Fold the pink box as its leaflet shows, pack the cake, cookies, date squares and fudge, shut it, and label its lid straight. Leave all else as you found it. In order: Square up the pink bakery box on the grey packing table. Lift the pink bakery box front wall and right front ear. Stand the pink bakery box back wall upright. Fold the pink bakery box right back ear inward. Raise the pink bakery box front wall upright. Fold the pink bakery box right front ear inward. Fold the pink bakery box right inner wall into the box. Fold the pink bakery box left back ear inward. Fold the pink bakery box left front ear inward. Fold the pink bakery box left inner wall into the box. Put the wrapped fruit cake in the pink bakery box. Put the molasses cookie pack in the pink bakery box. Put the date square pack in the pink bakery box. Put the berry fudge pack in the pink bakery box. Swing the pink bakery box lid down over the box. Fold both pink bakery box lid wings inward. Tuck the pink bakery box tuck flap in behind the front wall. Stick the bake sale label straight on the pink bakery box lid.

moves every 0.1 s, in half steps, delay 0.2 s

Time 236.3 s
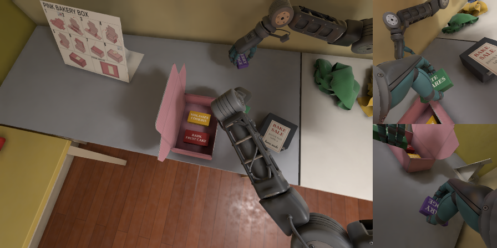C571 R548668381500600500403500475044t515514624i521574625m504574625r487574621e658638376 L536658317500600500444500417051t516486624i521421626m504421626r487422622e558604219

R483488479500496500500 L411500448499474502500
R483488479500496500500 L411500448499474502500
R483488479500496500500 L410498449502474501500
R485488478500496500500 L416508451502476501500
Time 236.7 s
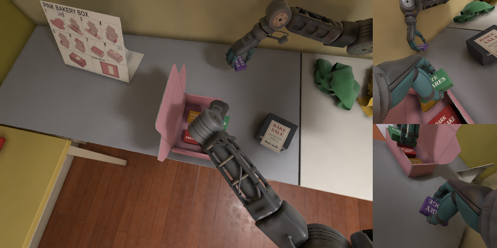C571 R544665375500600500404500472045t515514625i521573625m504574625r488574622e652639376 L513658304500600500463500407051t516486624i521421626m504421626r487422622e557600214

R485488478500496500500 L425528456499478502500
R482488478500496500500 L447554471499484502500
R482488478500496500500 L476580489
R485488478e480502487 L497584498
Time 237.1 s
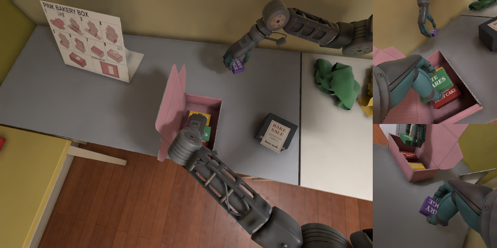C571 R540663370500600500405500469045t515514625i521573625m504574625r488574622e648639375 L497664295500600500479500402051t516486624i521421626m504421626r487422622e556601216

R486488479500496500500 L503564500
R486490482 L500536500
L500516500
hold
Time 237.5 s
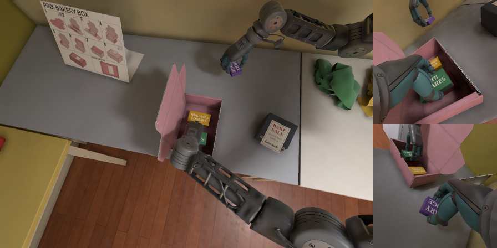C571 R537660366500600500406500466045t515514625i521573625m504574625r488574622e644639374 L497677294500600500479500402051t516486624i521421626m504421626r487422622e558604222

Rt501513498m501497500
R500498500 L500500500
Lt499494500i500503500m500502500r500501500
Lt500499500i500501500m500501500r500501500
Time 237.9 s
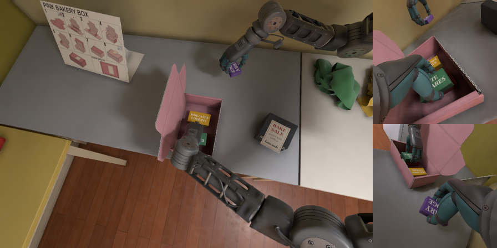C571 R537660366500600500406500466044t515514625i521573625m504574625r488574622e644639373 L497678295500600500479500402050t516486624i521421626m504421626r487422622e558605222

Lt500502500i500498500m500498500r500498500
Lt500504500i500496500m500495500r500495500
Lt500510500i500489500m500488500r500487500
Lt500512500i500488500m500488500r500487500
Lt500508500i500491500
L500500500t499503500i500497500
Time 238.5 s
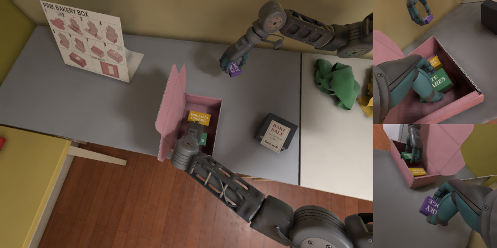C571 R537660366500600500406500466044t515514624i521574626m505574626r488574622e643639373 L497678295500600500479500402060t516491625i521416626m504416626r487416622e558605222

hold
hold
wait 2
R490500487500492500500 L500476500
R473498463500478500500 L500436500e489476469
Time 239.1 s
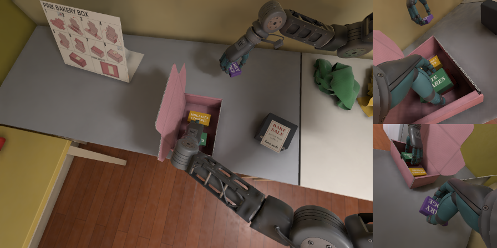C571 R537660366500600500406500466044t515514624i521574626m505574626r488574622e643639373 L497678295500600500479500402077t515499625i521408626m504407626r487407622e558605222

R460496448500468500500 L497406495500498500500e489466453
R456496442500466500500 L500402484503492500500e497470442
R459498442500466500500e440486511 L507426472507482501500e513482429
R457498441499464502500e439480526 L512458456510474503500
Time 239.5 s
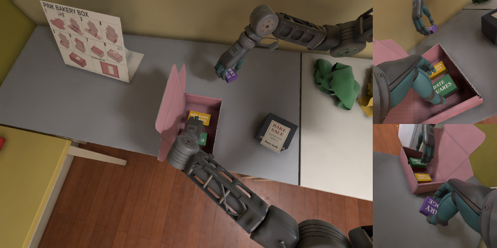C571 R529660356500600500415501448044t515514624i521574626m505574626r488574622e633638374 L497661293499600501482501402077t515499625i521408626m504407626r487407622e557600213

R458498444499464502500e436478516 L514482447512468504500
R459498445500466500500 L513492444513466503500
R459498442500466500500e434476496 L510496442513466503500
R458498444500466500500e431468504 L512498443512468504500
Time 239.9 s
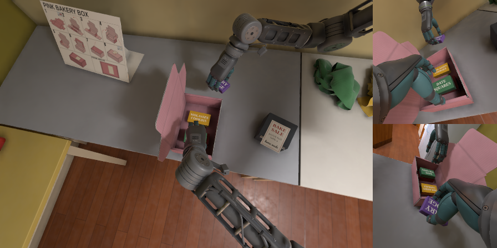C571 R520660343500600500432500427044t515514624i521574626m505574626r488574622e619634377 L499655283496600508504509400077t515499625i521408626m504407626r487407622e565599194

R457496445500466500500e429462505 L513498444512468504500
R458496444499466502500e428456504 L513496444512468504500
R459498442500466500500e426452500 L513498444512468504500
R459498445500466500500e428452481 L512496446512466504500
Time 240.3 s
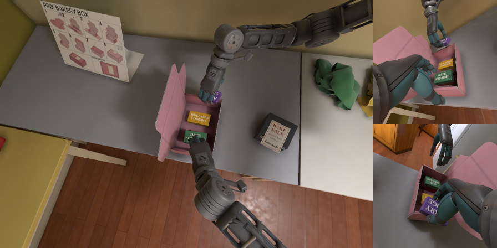C571 R512659332500600500450500413044t515514624i521574626m505574626r488574622e608628377 L501654272490598515525517405077t515499625i521408626m504407626r487407622e573597183

R461510449500468500500t502512499m499496499r499498499 L511496445512466504500
R466534456500472500500 L513496444512468504500
R476560469500480500500 L513498444512468504500
R488580486 L513498444512466504500
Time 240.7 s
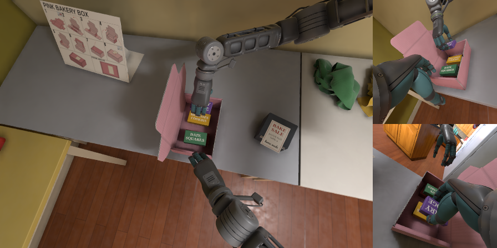C571 R503661321501600500473500404044t516514624i521574626m504574626r488574621e592618373 L504653260483596520548526416077t515499625i521408626m504407626r487407622e584592171

R498580499t499513498 L514498447512466504500
R502562501 L515498448510468503500
R500536500 L511496460509476502500
R498512499500500503500 L503498480506488502500
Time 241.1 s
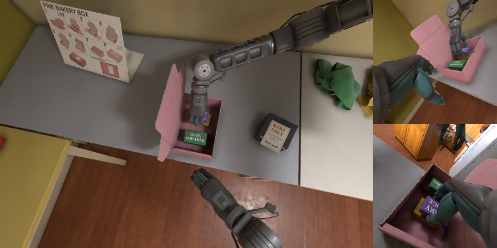C571 R501677318501600500479500402044t516514625i521574626m504574626r487573621e587615365 L506653248474594523566535433077t515499625i521408626m504407626r487407622e594586163

R500504503
Rt499512499r501500500
hold
Rt499507500i500496500m500498500
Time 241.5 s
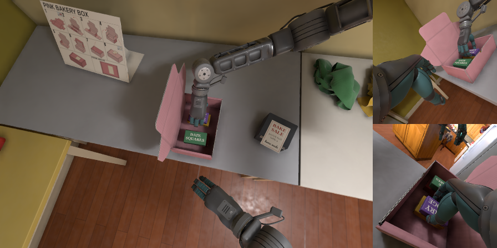C571 R501680318500600500479500402044t516514624i521573625m504573625r487574621e587615363 L507652244471593525571538440077t515499625i521408626m504407626r487407622e600585160

Rt500501500i500499500m500499500r499500500
Rt500498500i500502500m500502500r499502500
Rt500496500i500504500m500504500r499504500
Rt500492500i500511500m500512500r500510500
Rt500486499i500519499m500518499r500516501
Rt499492500i500514500m500514500
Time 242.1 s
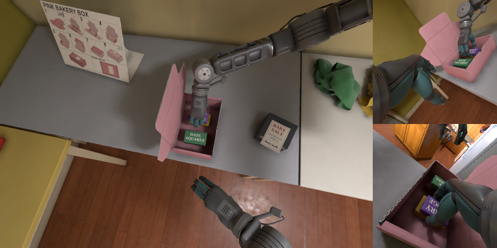C571 R501680318500600500479500402051t516511625i521577626m504577626r487576621e587615363 L507652244471593525571538440077t515499625i521408626m504407626r487407622e600585160

Ri500507500m500507500
Rr501503500
Rt500501500i500499500
hold
hold
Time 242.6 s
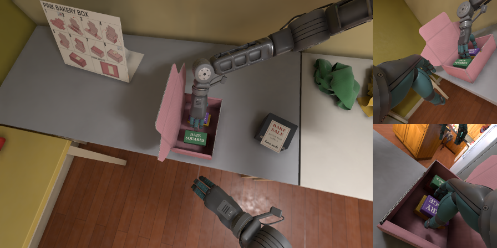C571 R501680318500600500479500402075t515502625i521592626m503592626r488592622e587615363 L507652244471593525571538440077t515499625i521408626m504407626r487407622e600585160

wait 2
R500480500
R500440500
R498408499500502500500
R498398499499508502500
R497406498496514505500
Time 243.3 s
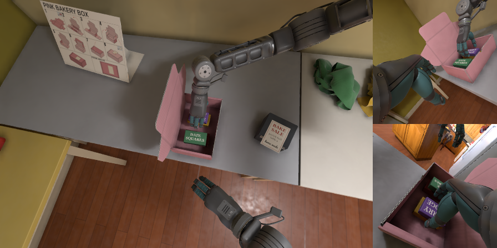C571 R501674318500600500479500402075t515502625i521592626m503592626r488592622e588615365 L507652244471593525571538440077t515499625i521408626m504407626r487407622e600585160

R494424498494524508500
R491440495491530511500e518508535
R491452498491532511500e516502544
R491456498491532511500e515500540
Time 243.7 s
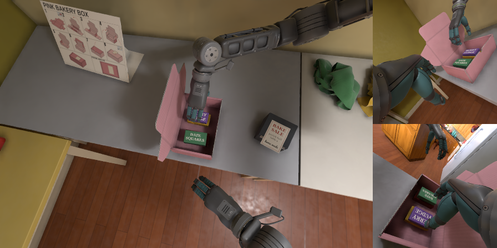C571 R500654317496600498468497405075t515502625i521592626m503592626r488592622e590616370 L507652244471593525571538440077t515499625i521408626m504407626r487407622e600585160

R492458494490532513500e515504530
R492458494492530514500e516508518
R491458495493530512500
R491460495491532511500
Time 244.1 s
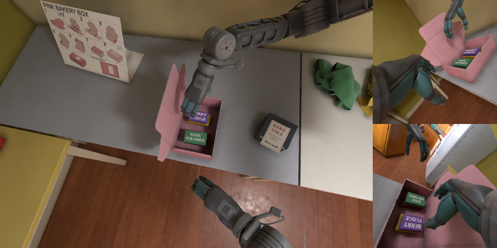C571 R497643316484599494445486418075t515502625i521592626m503592626r488592622e594618379 L507652244471593525571538440077t515499625i521408626m504407626r487407622e600585160

R491458495490532513500
R491458495492532514500
R489458494493532512500
R489458494493532512500e499502494
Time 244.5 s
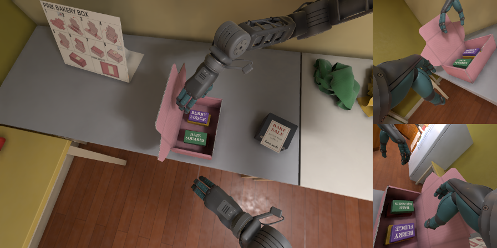C571 R495635315475597493430477432075t515502625i521592626m503592626r488592622e597620379 L507652244471593525571538440077t515499625i521408626m504407626r487407622e600585160

R491458495493532512500e495494503
R490458497493532512500e493494502
R491460493491532511500e490494497
R491458493491532511500e487492494
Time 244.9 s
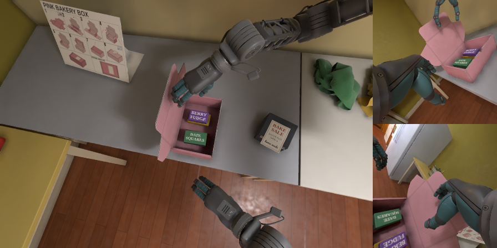C571 R493625315465593495419467453075t515502625i521592626m503592626r488592622e597621377 L507652244471593525571538440077t515499625i521408626m504407626r487407622e600585160

R492456494492532514500e485488490
R492460494493532512500e482486488
R489458494493532512500e477484487
R489458494493532512500e474480485
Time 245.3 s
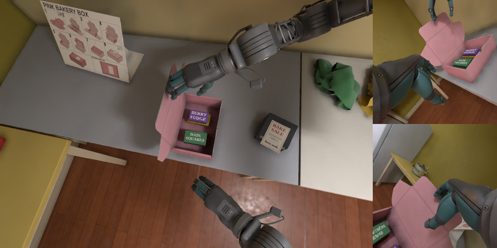C571 R490615313454589500413455479075t515502625i521592626m503592626r488592622e593618375 L507652244471593525571538440077t515499625i521408626m504407626r487407622e600585160

R491458493493532512500e473480479
R489458494491532511500
R489458494491532511500
R492466494494526511500
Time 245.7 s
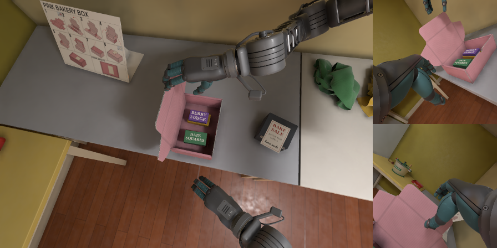C571 R488606313448585506415448500075t515502625i521592626m503592626r488592622e589615372 L507652244471593525571538440077t515499625i521408626m504407626r487407622e600585160

R495484496498512506500
hold
hold
hold
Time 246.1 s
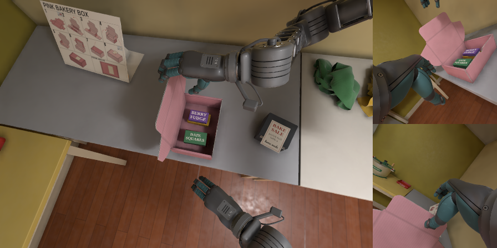C571 R486600312444582512420443517075t515502625i521592626m503592626r488592622e586613365 L507652244471593525571538440077t515499625i521408626m504407626r487407622e600585160

R482528504t500510500i500490500m501490500r500490500
R464554507t500511500i500489500m501488500r500489500
R464556507t500511500i500489500m500488500r500489500
R471542505t500509500i500496500m500495500
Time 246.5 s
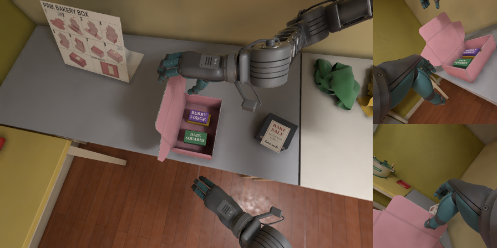C571 R484602312444582512420443517071t515504625i521590626m504590626r488590622e586614365 L507652244471593525571538440077t515499625i521408626m504407626r487407622e600585160

R473538505t500503500i500495500m500495500r500495500
R475534506t500502500i500496500r500496500e499498502
R486520504t500499500i500499500m500499500e498496503
R496506502t500506499i500497499m500498499
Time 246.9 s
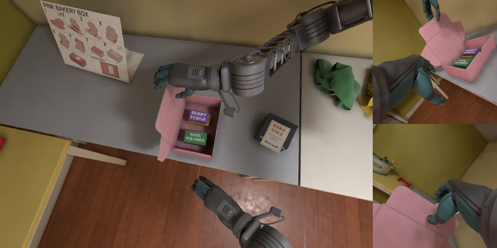C571 R477612313444582512420443517048t515516625i521579626m504579626r488579622e587615364 L507652244471593525571538440077t515499625i521408626m504407626r487407622e600585160

Rt500502500i500499500m500499500
Rt500504499i500496499m500497499
Rt500504500i500496500m500495500r500494500
Ri500495500m500495500
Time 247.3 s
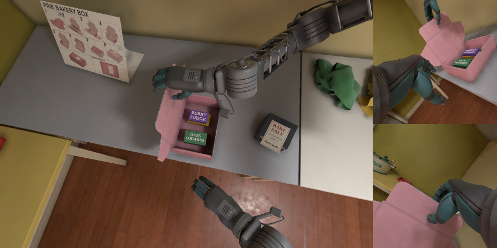C571 R475615314444582512420443517042t515519624i521576625m504576625r488576622e587614364 L507652244471593525571538440077t515499625i521408626m504407626r487407622e600585160

Rm500496500r500494500
Rt500503500i500496500m500495500r500494500
Rt499503500i500495500m500495500r500494500
Rt499503500m500495500r500494500
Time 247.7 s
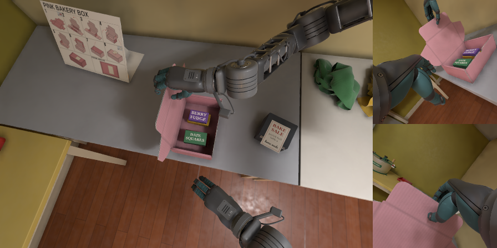C571 R475615314444582512420443517033t516522624i521571625m504571625r488571622e587614364 L507652244471593525571538440077t515499625i521408626m504407626r487407622e600585160

Rt500503500i500496500m500495500r500494500
Rt500504500i500495500m500495500r500494500
Rt500504500m500495500r500494500
Rt500504500i500495500m500495500r500494500
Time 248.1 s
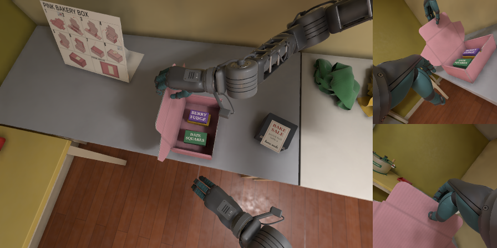C571 R475615314444582512420443517024t515526624i521565625m504564625r488563622e587614364 L507652244471593525571538440077t515499625i521408626m504407626r487407622e600585160

Rt500504500i500495500m500495500r500494500
Rt500504500i500495500m500495500r500494499
Rt500504500i500495500m500495500r500495499
Rt500504500i500495500m500495500
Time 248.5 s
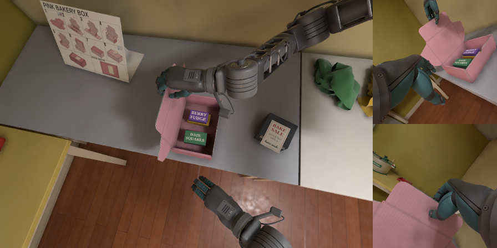C571 R475615314444582512420443517013t515531624i521559625m504558625r488555622e587614364 L507652244471593525571538440077t515499625i521408626m504407626r487407622e600585160

Rt500499500i500495500m500495500r499500500
Rt500499500i500495500
Rt501507498i499497498m500499499r500499499
Rt501515496i499494497m500499498r501498499
